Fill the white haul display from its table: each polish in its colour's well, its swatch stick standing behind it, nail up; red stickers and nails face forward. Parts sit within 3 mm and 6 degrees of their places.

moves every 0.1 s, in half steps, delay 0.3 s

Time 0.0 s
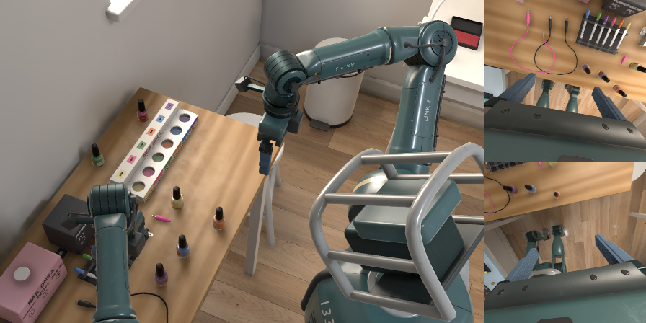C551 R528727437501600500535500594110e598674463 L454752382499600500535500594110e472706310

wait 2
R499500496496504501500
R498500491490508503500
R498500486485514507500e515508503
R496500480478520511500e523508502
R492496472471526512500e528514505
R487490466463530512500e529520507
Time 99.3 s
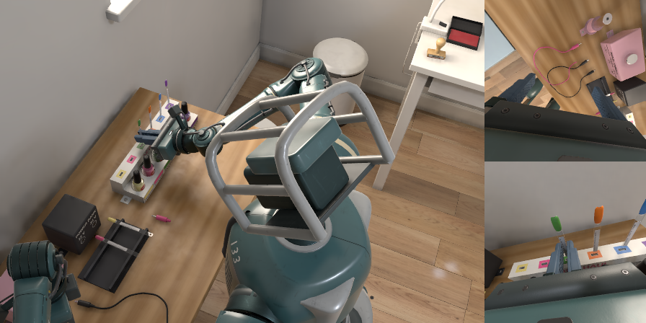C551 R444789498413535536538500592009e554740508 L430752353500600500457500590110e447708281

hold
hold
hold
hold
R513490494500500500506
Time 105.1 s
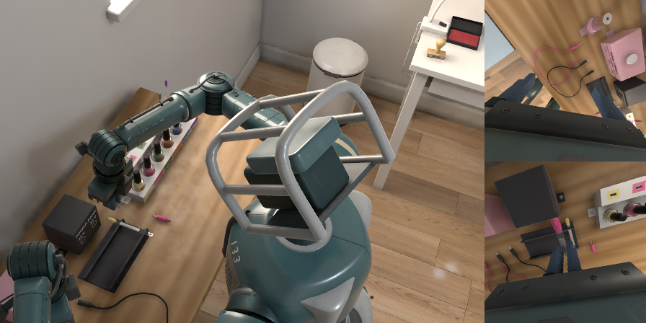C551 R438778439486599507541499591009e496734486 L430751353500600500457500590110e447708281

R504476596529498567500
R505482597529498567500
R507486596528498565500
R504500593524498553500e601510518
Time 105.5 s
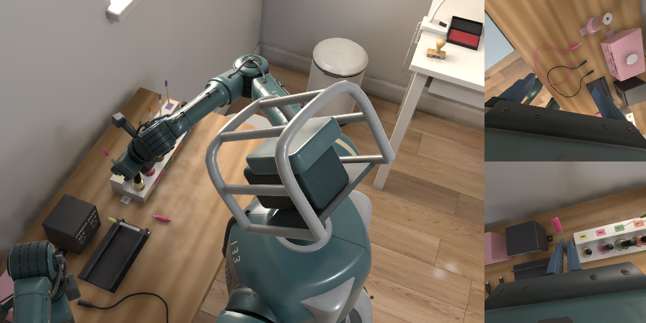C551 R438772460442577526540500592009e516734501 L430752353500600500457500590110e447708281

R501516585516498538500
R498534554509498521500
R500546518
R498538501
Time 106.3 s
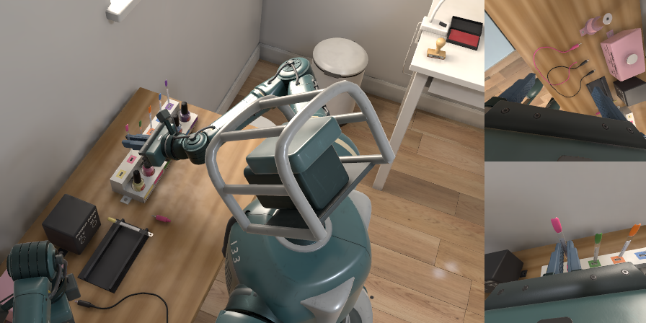C551 R439779485413534536538500592009e545740507 L430752353500600500457500590110e447708281

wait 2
R500502500
R501506502
R500510503
R500512503
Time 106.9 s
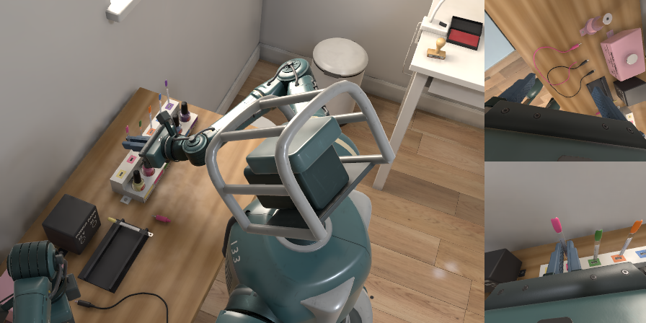C551 R439780485413534536538500592009e545741507 L430752353500600500457500590110e447708281

R500510500
R500510497
R500510500
R500512500
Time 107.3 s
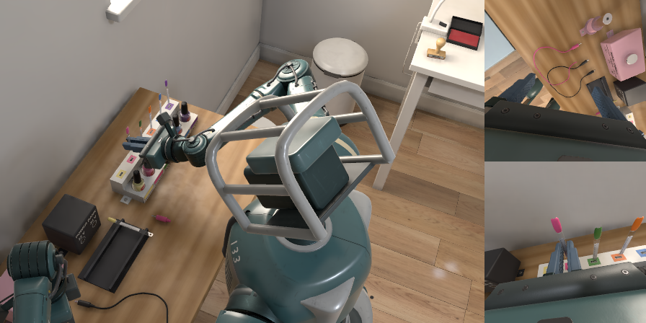C551 R439782486413535536538500592009e545741507 L430752353500600500457500590110e447708281

R500510500
R500510500
R500510500
R500512500
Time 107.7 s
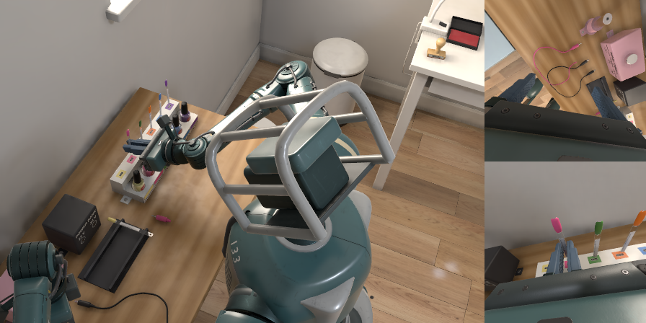C551 R439784485413534536538500592009e545743507 L430752353500600500457500590110e447708281

R500510500
R500510500
R500508500
hold
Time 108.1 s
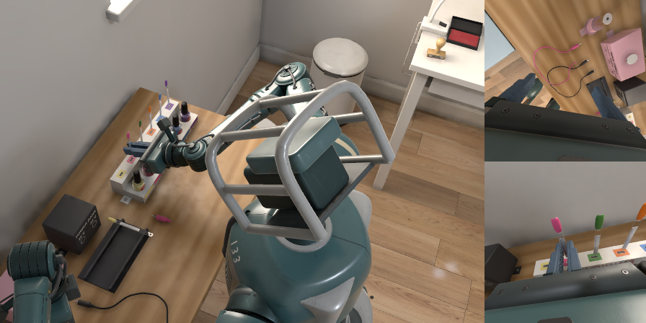C551 R439787486413534536538500592009e544744507 L430752353500600500457500590110e447708281

hold
hold
R500500500500502500512
hold
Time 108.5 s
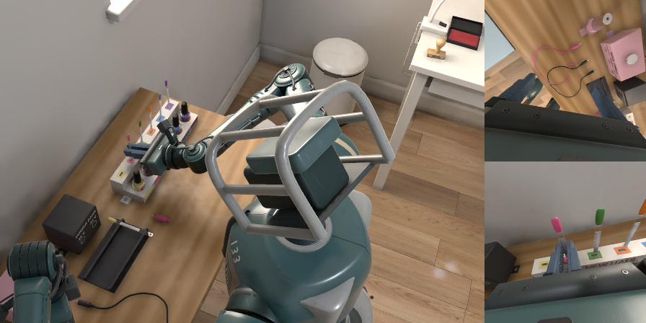C551 R439788486413534536538500592009e544744506 L430752353500600500457500590110e447708281

hold
hold
hold
hold
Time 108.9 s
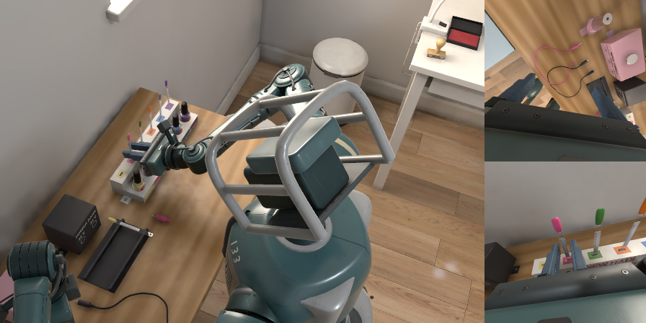C551 R439788486414534537539500592021e544745506 L430752353500600500457500590110e447708281

R516494494501500502506
R534488485499500498500e518484506
R554478468495500488500
R562472453489500475500
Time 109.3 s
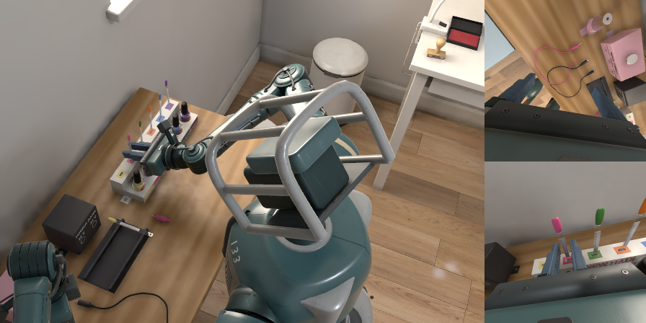C551 R439788485414534537539500592021e544745506 L430752353500600500457500590110e447708281

R546482443482500460500
R518494438478500448500
R498502432476500440500
R491504430474500438491e395480486
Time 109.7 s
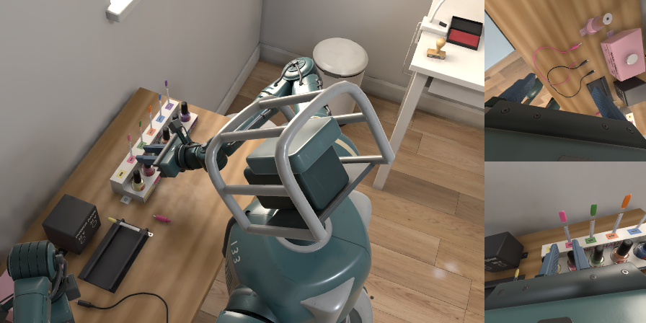C551 R451784478419547535539500592027e548740508 L430751353500600500457500590110e447708281

R489506431473500437500
R489508431473500437500
R489512431473500437500
R490516432473500437500
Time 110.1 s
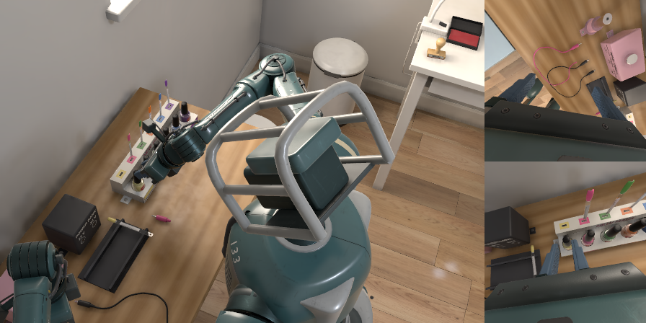C551 R450784463447582523539499592020e533737506 L430751353500600500457500590110e447708281

R492522434473500439500
R492526437474500441500
R492536447476500447500
R493542457481500456500
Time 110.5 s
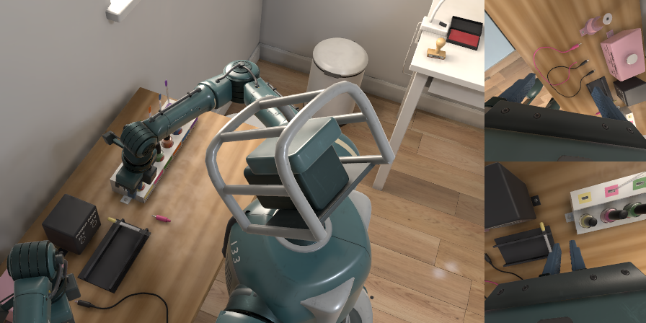C551 R448787449491599505539499592018e511735498 L430751353500600500457500590110e447708281

R495544473487500472500
R498542486493502485500
R499532496498502494500
R499520498
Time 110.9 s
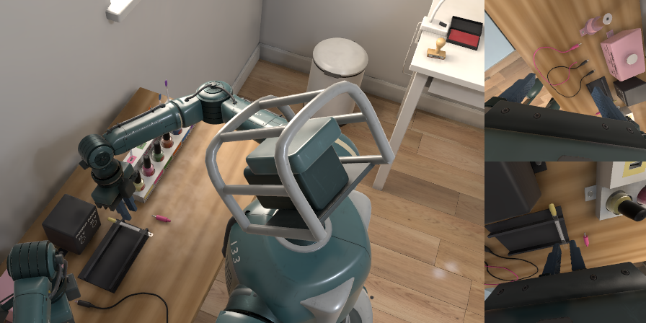C551 R446794438528596489538499592018e496740485 L430752353500600500457500590110e447708281

R498512501
hold
hold
hold
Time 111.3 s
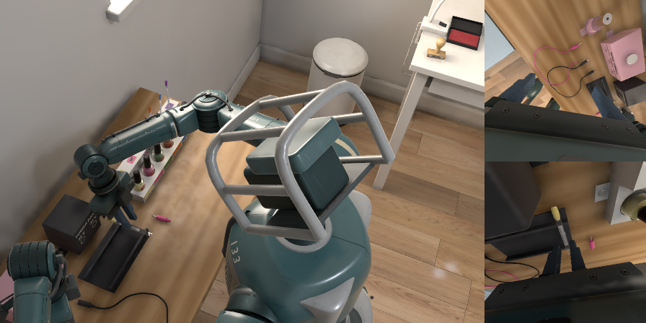C551 R446800437532594487539499592018e493744481 L430752353500600500457500590110e447708281

R501512502499498498500
R501524502497496497500e499506496
R501530502e499506496
R500528500
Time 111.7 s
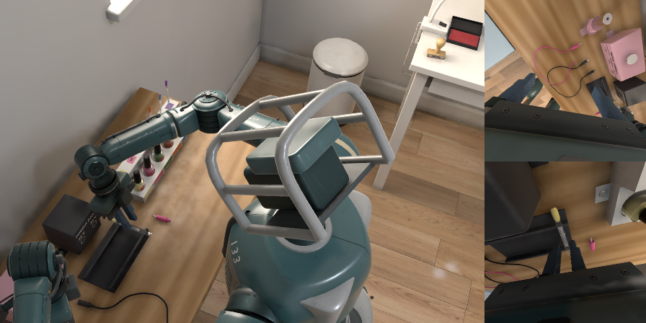C551 R446801437531594487539499592018e494745481 L430752353500600500457500590110e447708281

R500520500
R500510500
hold
hold
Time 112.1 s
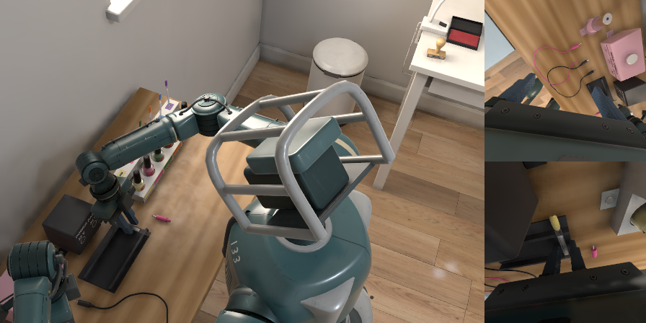C551 R446807437533593487537500593018e493746480 L430751353500600500457500590110e447708281

R500500500500500500490
hold
hold
R500500500500500500497
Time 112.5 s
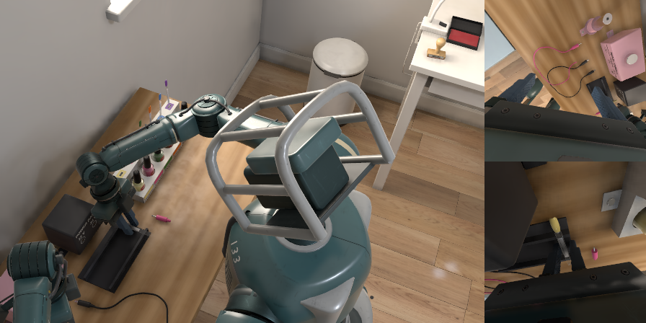C551 R446808438533594487537500593018e493747480 L430752353500600500457500590110e447708281

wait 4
R500482500
R500460500501500502500
R498430501507500515500
R495410507514500533500
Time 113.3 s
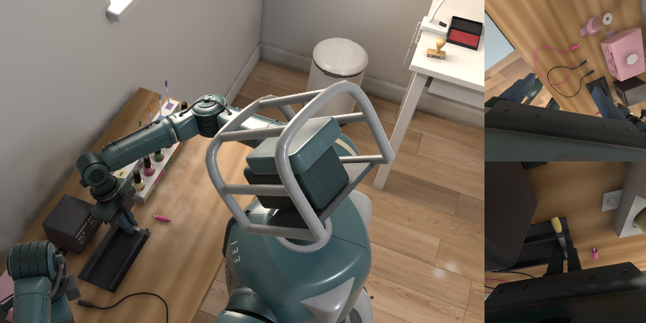C551 R446808438533594487537500593009e493747480 L430752353500600500457500590110e447708281

R490412522520500549500
R481426537522500557500
R479444546524500560500e552464550
R479458549524500560500e551472543
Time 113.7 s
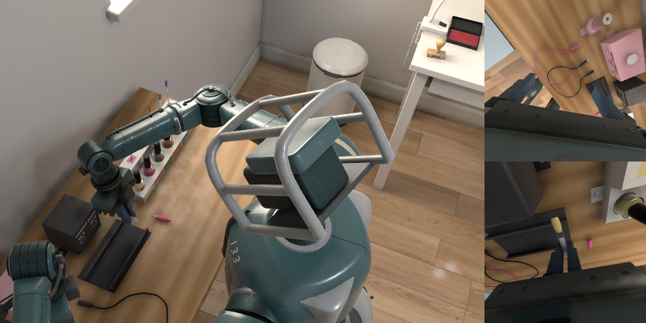C551 R446794438521597492537499593009e496740485 L430752353500600500457500590110e447708281

R481468549524502560500
R484472550524502560500
R487478547526500562500
R490480545526500562500
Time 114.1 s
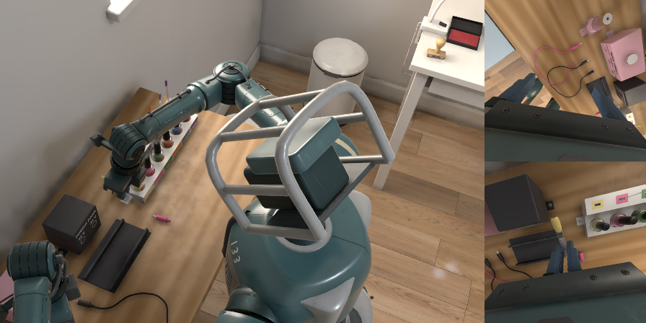C551 R441781447477597510537499593009e506733495 L430752353500600500457500590110e447708281

R493484545526500562500
R492488546527502561500
R487496550524502553500e549528511
R484506553519500544500e543520508
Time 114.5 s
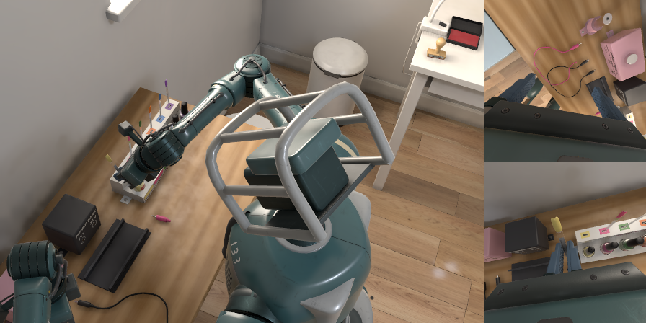C551 R439776457437574526538500592009e519735502 L430751353500600500457500590110e447709281

R483514548512500527500
R481522537506500510500
R485520523
R495518509
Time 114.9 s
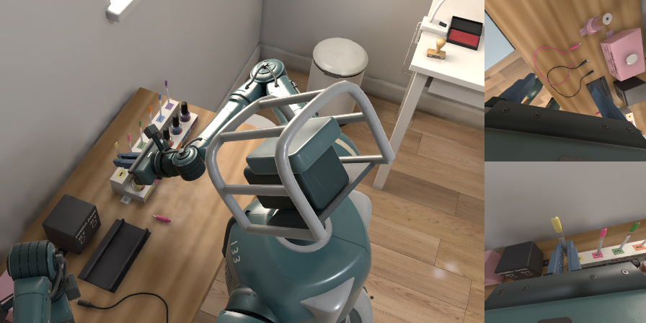C551 R436775468415539536539500592009e530740505 L430751353500600500457500590110e447708281

R498510501
hold
hold
R500500500
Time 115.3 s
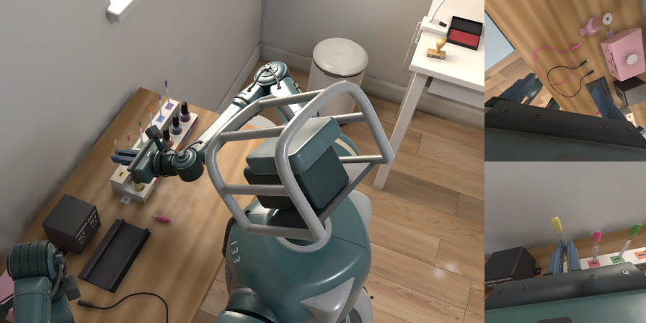C551 R434780473414534537539499592009e532742505 L430752353500600500457500590110e447708281

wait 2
R501504502
R500508503498500501500
R500510503
R500510500
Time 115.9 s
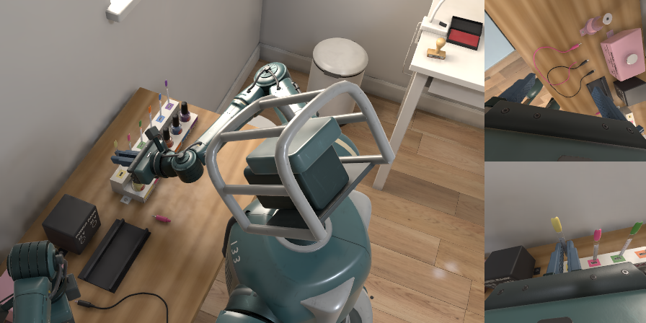C551 R434780473414534537539499592009e531743505 L430752353500600500457500590110e447708281

R500510497
R500512500499498498500
R500512500
R500510500500500500500
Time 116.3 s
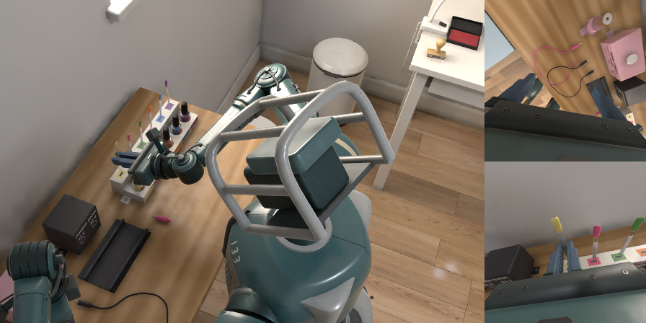C551 R434782473413534537539500592009e532743505 L430752353500600500457500590110e447708281

R500510500
R500510500
R500512500
R500512500
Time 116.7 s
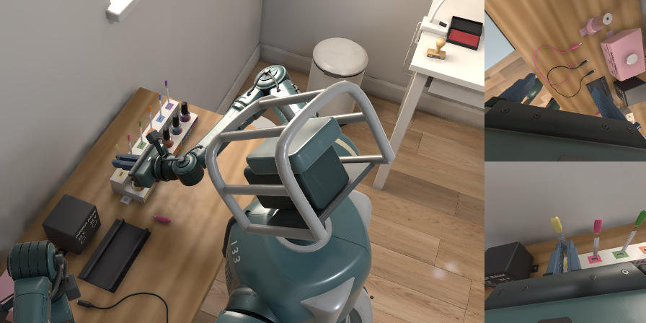C551 R433785473413534536538500592009e532744504 L430752353500600500457500590110e447708281

R500510500
R500510500
R500508500
hold
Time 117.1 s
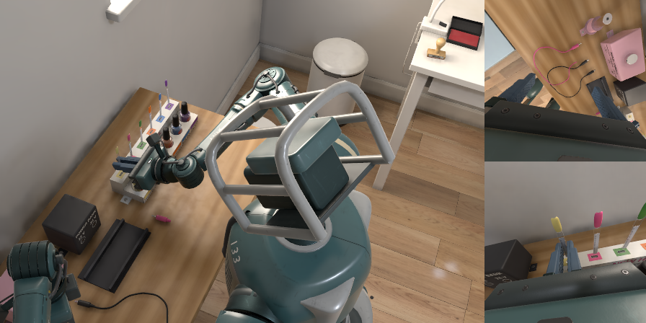C551 R434787473413534536539500592009e532746504 L430752353500600500457500590110e447708281

hold
hold
R500500500500500500512
hold
hold
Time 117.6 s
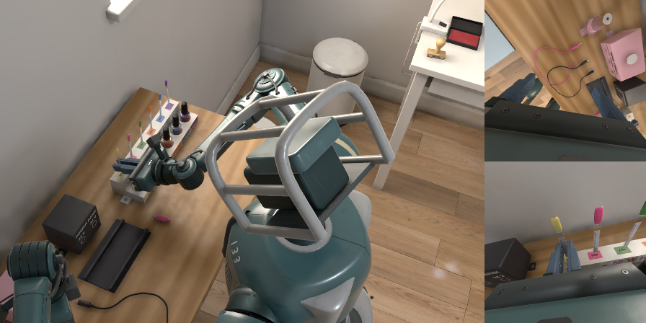C551 R433788473413534536538500592009e532746504 L430752353500600500457500590110e447708281

hold
hold
hold
R512496495500500500506
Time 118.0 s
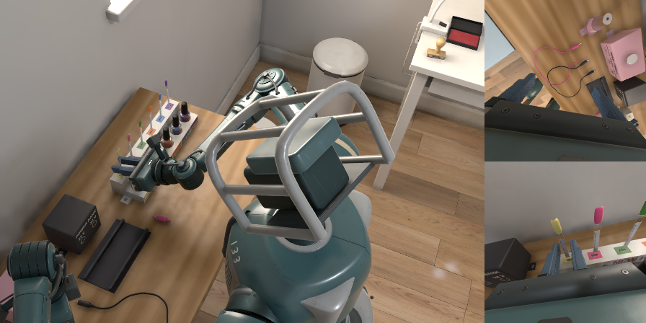C551 R433788473413534536538500592021e532746504 L430752353500600500457500590110e447708281

R525488489
R546470483e520484509
R557454478e527478511
R552436478e527476511
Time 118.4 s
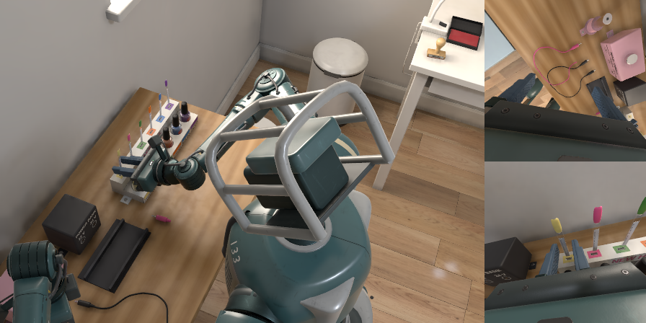C551 R435788472413534536538500592027e532746504 L430752353500600500457500590110e447708281

R538426484e522470510
R524432491
R512446495500500500533
R503464497
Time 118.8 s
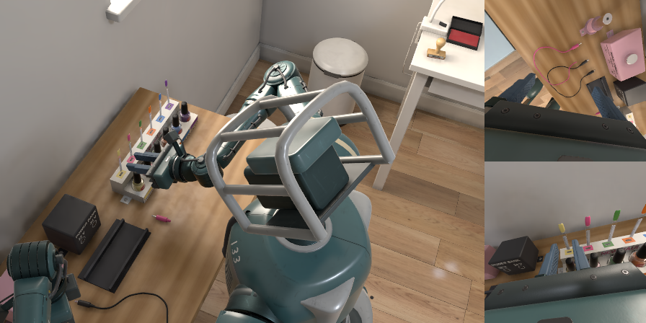C551 R446777468413534536538500592027e538742506 L430751353500600500457500590110e447708281

R500476500
R500488500
R500494500
hold
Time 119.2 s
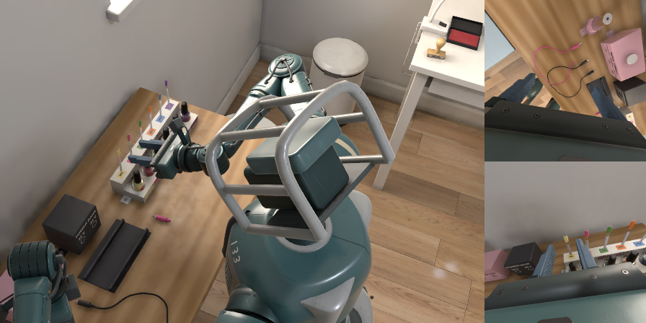C551 R448766467413535536538500592045e540738507 L430752353500600500457500590110e447708281

hold
hold
hold
hold
